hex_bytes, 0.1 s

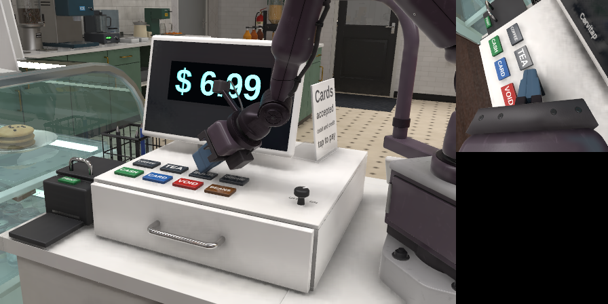R -41 270 800, -65 64 40, 63 16 76, 0. Camera 1286, 0 30 95, 100 -1 0

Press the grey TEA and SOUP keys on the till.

82F7F97D6800800800FFF
